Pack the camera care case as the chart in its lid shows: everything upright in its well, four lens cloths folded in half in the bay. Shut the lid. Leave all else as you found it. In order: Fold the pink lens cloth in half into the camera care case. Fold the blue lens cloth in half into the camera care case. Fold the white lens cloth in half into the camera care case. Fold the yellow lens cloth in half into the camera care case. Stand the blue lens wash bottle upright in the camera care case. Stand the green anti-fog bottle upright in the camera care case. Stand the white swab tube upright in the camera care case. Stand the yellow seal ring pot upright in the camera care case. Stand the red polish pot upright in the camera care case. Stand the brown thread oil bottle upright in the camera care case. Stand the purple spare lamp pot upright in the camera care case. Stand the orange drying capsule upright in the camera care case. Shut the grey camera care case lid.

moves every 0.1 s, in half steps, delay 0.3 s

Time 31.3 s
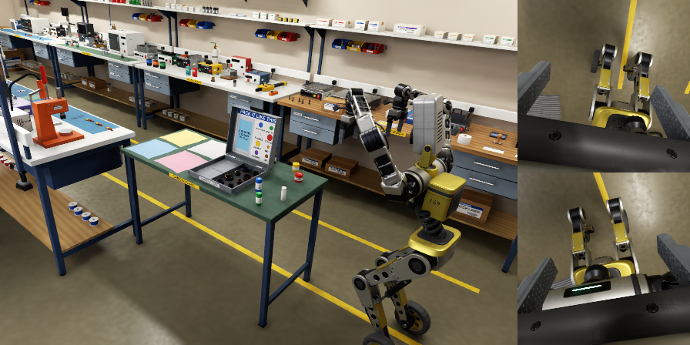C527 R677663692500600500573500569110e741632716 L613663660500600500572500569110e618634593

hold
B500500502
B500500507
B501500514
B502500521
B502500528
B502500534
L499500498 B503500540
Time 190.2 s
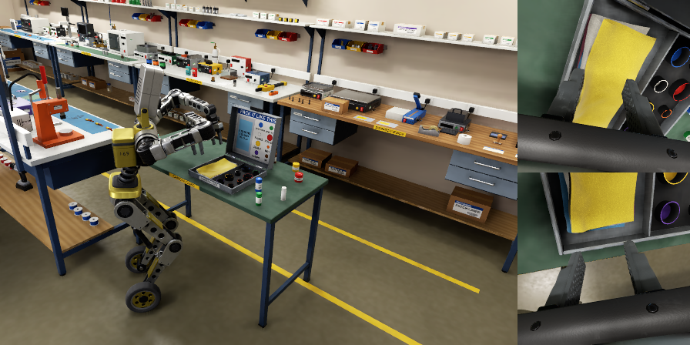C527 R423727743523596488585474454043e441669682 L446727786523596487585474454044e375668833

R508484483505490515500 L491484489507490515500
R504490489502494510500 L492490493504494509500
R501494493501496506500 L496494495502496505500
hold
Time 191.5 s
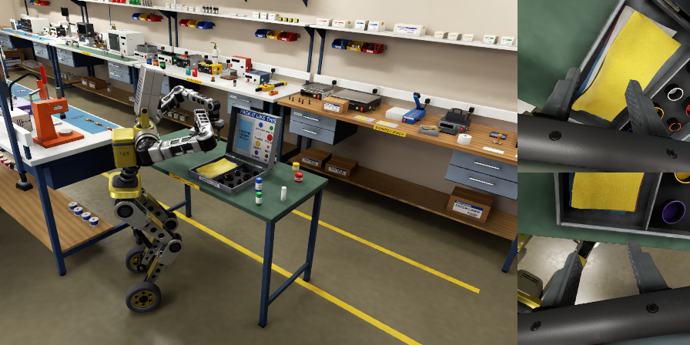C527 R427719734500600500595500468050e444674665 L441718781500600500595500468051e382661824

R566512477507520492500 L436482547501522502500
R575512472509522491500 L427478553499524503500
R585514470510524489503 L423478557499528503500
R591516468512528488500e489514448 L419476559500530500500
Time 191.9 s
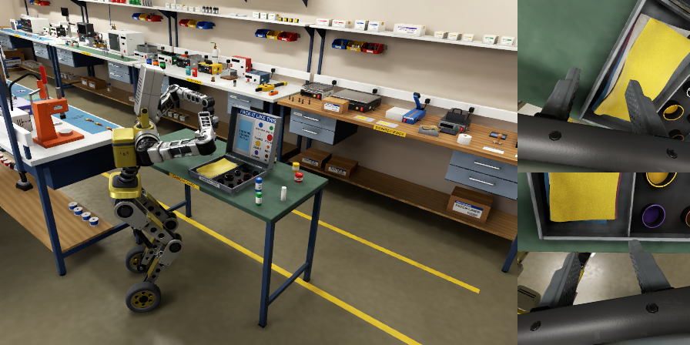C527 R437721730505600505591498458053e444676658 L430715789501600500590499456051e373661830

R594516464514528487500 L417476560500530500500
R597514463514528487500 L416476558501528502500
R599516462512530488500 L420476556501528502500
R600516464512530488500 L425478554501526502500
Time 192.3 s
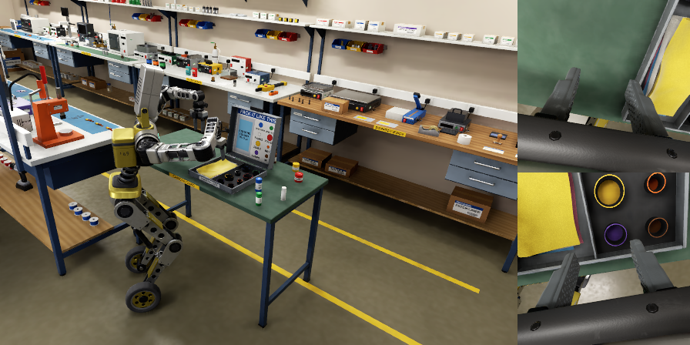C527 R456724724514598512581495441056e443680647 L413710801501600500579499438051e356665840

R596516465514528487504 L433480550501524502500
R592516465512526488500 L443482543501520502500
R587514465512526488500e493508484 L452484535501516502500
R578512469510524489500 L465490525501512502500e469512499
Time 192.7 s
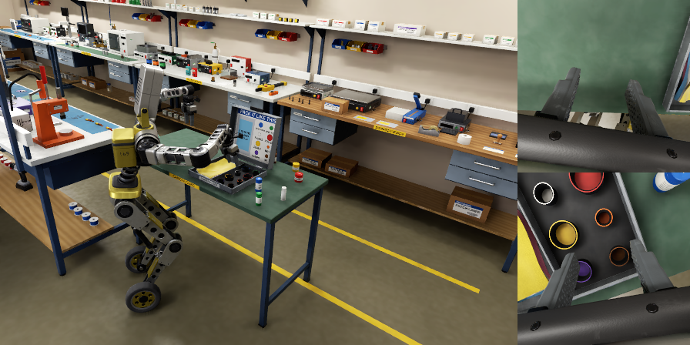C527 R478727715526595517565495424058e441684639 L396705813501600500565499424051e338674846

R571508472510522489500 L479494516501508502500e475500498
R560508477509518491500 L490496507501504502500
R549510482506514495500
R534506489505510496500
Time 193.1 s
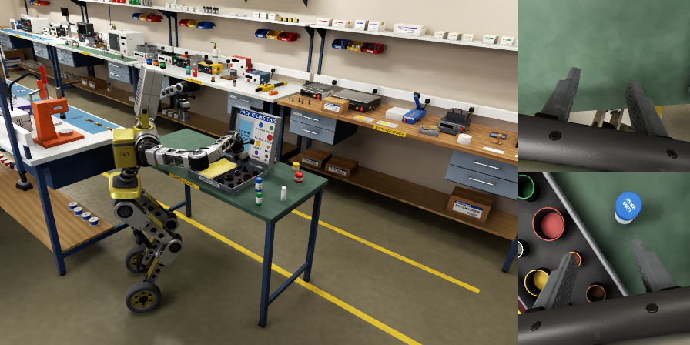C527 R496730708537591519550498413060e439687636 L387702820501600500556499417051e329680846

R521502493503506497500
R511500495
hold
hold
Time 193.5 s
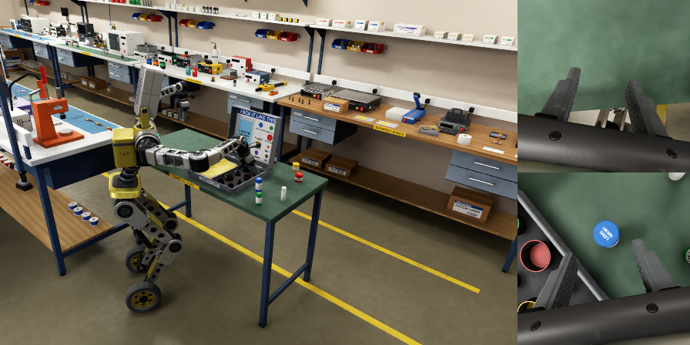C527 R505732705542589519541500409060e440689636 L386702820500600500555500416051e327680846

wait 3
R498498501
hold
R499500498
hold
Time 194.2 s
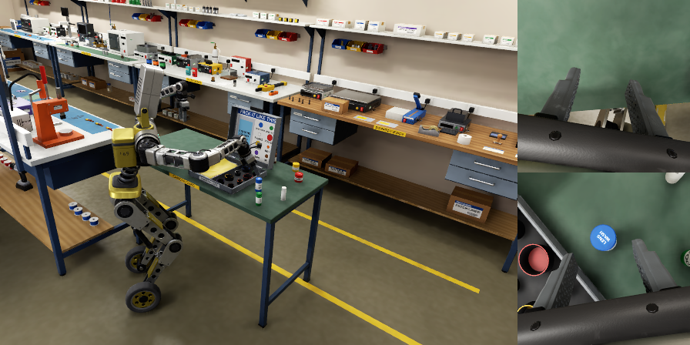C527 R506732704543588519541500409060e440689636 L386702820500600500555500416051e327680846

hold
R503510503
R509524505
R515540509
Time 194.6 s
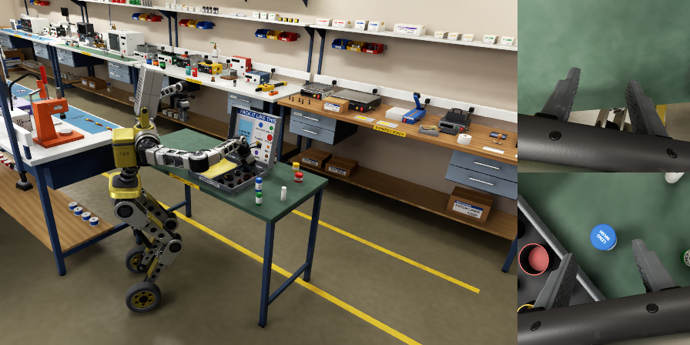C527 R506732704543588519541500409060e440689635 L386702820500600500555500416051e327680846

R519550509
R522554510
R519552509
R515542509
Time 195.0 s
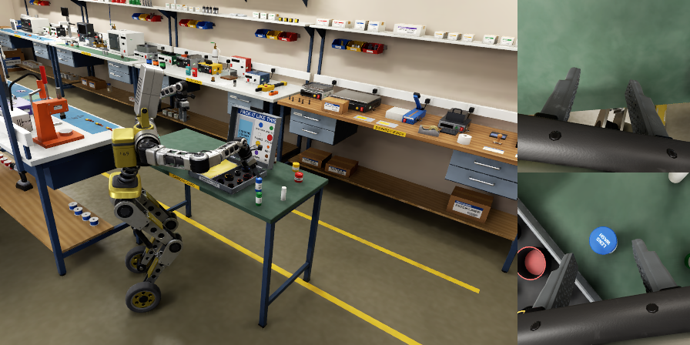C527 R508737705543588519541500409060e441691637 L386702820500600500555500416051e327680846

R511530506
hold
R503504501
R500500500
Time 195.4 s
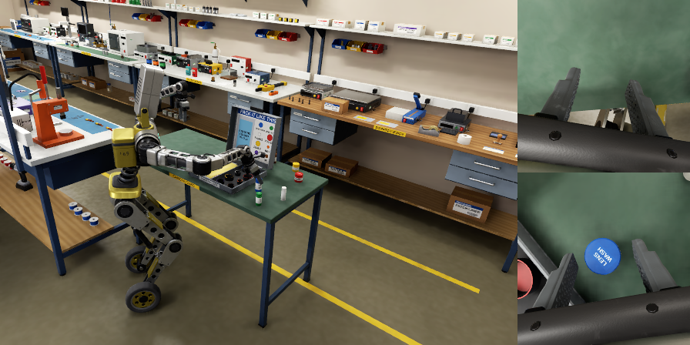C527 R512748707543589519541500409060e442696641 L386702820500600500555500416051e327680846

R500500500500500500463
hold
R500500500
hold
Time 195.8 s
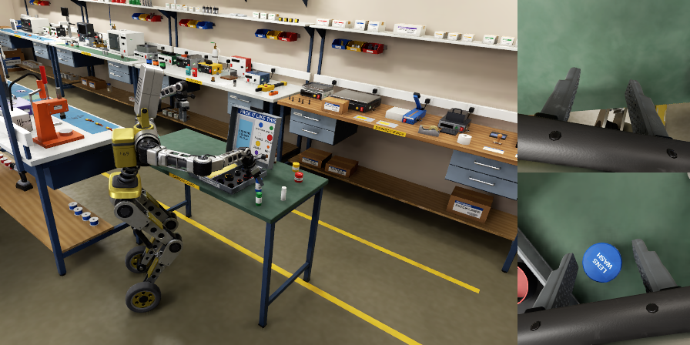C527 R513750707543588519541500409060e443697642 L386702820500600500555500416051e327680846

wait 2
R500490500
R498478501
R499462503
R500456504
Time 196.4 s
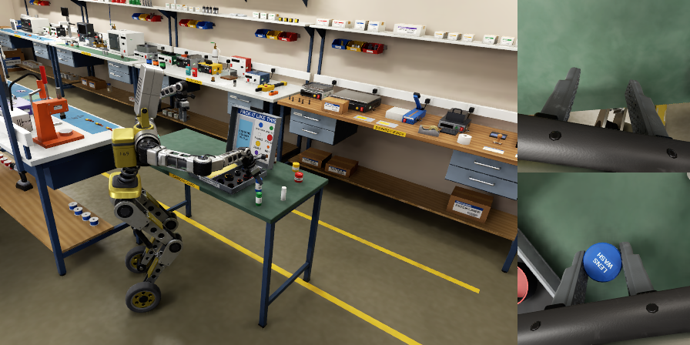C527 R513749707543588519541500409034e443696642 L386702820500600500555500416051e327680846

R499460507
R496472511
R492482526500496500500
R484488542500492500500e508490523
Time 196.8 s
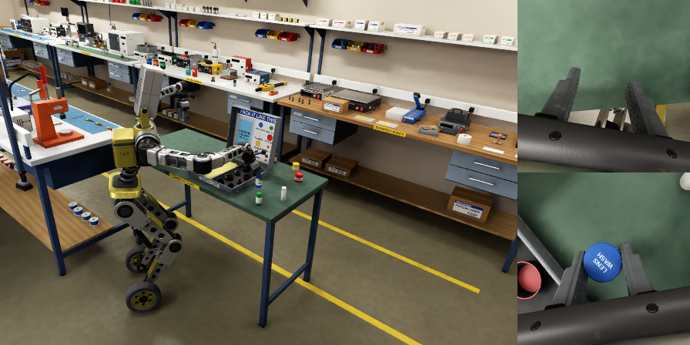C527 R512742708543588519541500409034e443694642 L386702820500600500555500416051e327680846

R478490563500488500500e510490533
R473490580500484500500e510490542
R468492594500482500500
R464492600500482500500
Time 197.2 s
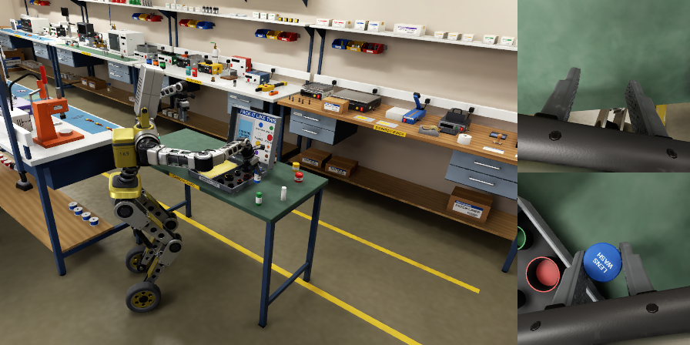C527 R510738715542588521544500410034e444692645 L386702820500600500555500416051e327680846

R463490602502480499500
R463494602502480499500
R467496596500484500500e504494571
R471496586500486500500e500494564
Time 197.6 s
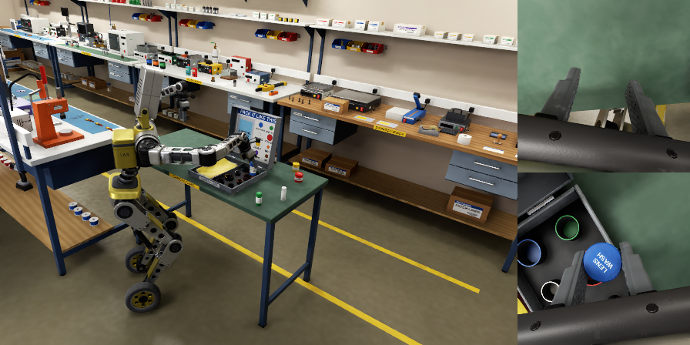C527 R504736733539589525554500416034e446691656 L386702820500600500555500416051e328680846

R476496568502490499500e499496551
R480502553502494499500
R485510540
R490514531
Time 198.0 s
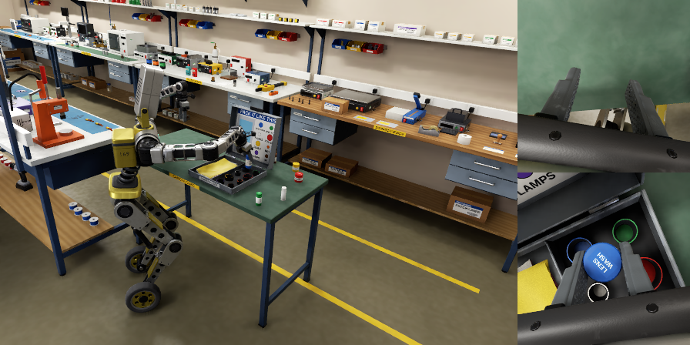C527 R497735753536588530565500424034e447690671 L386702820500600500555500416051e328680846

R493516523
R494516516
hold
hold
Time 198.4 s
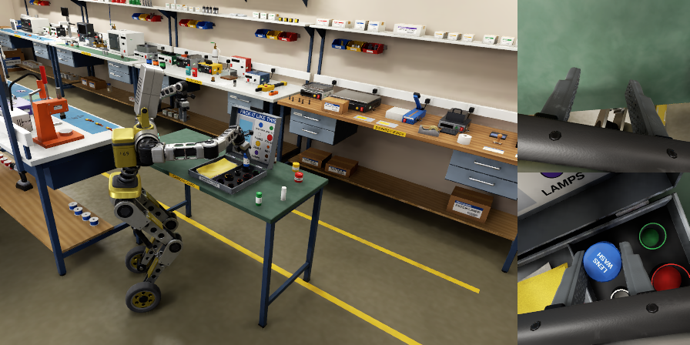C527 R493737763535588532567500425034e447691679 L386702820500600500555500416051e327680846

R500500500
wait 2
R500504500
R498510501
R498516501
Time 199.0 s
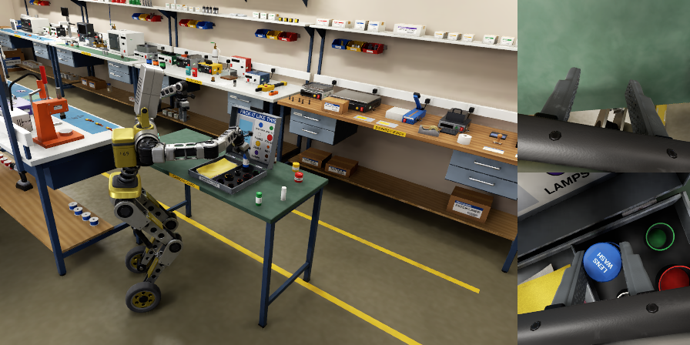C527 R492739765535588532567500425034e447692680 L386702820500600500555500416051e327680846

R500518500
R500518500
R500518500
R500520500
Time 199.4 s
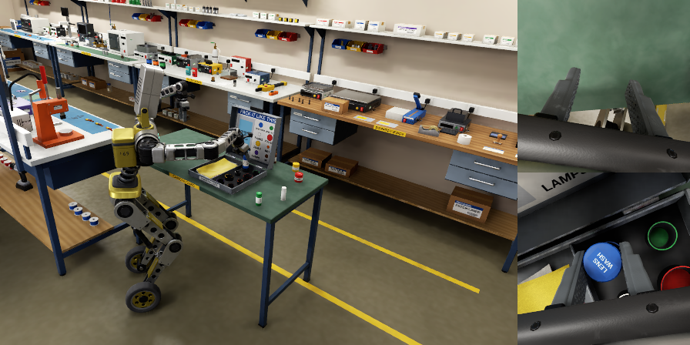C527 R492742765535588532567500426034e447693680 L386702820500600500555500416051e327680846

R500518500
R500512500
R500508500
hold
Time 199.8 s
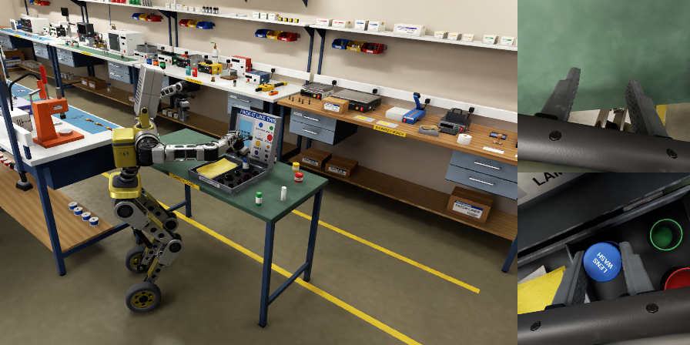C527 R492746765535588532567500425034e447695680 L386702820500600500555500416051e327680846

hold
hold
R500500500498500501513
hold
R500500500500500500500
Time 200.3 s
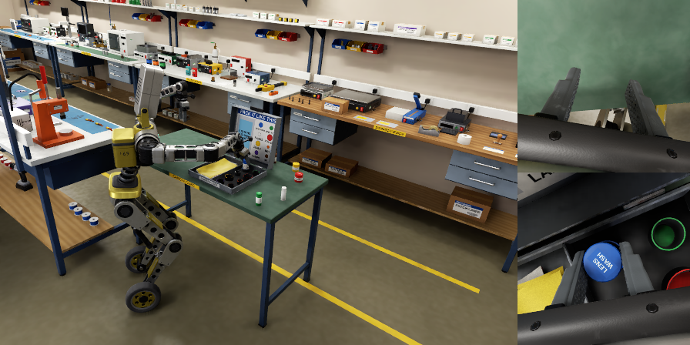C527 R492747765535588532567500425034e447696681 L386702820500600500555500416051e327680846

hold
R499492498
R494478496
R490462492e502474486 Le500500500
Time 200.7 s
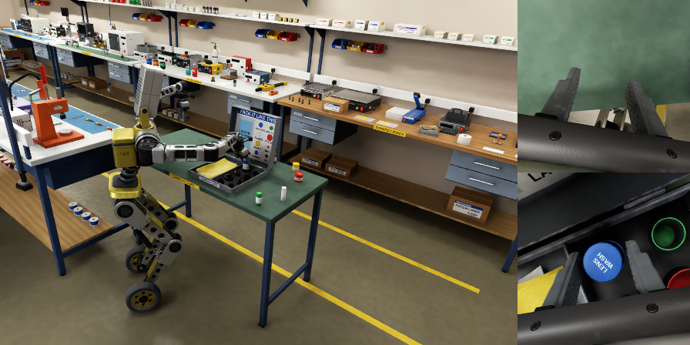C527 R492747765535588531567500426047e446696681 L386702820500600500555500416051e327680846

R485450487
R484454483
R483468481
R486482474500502500500
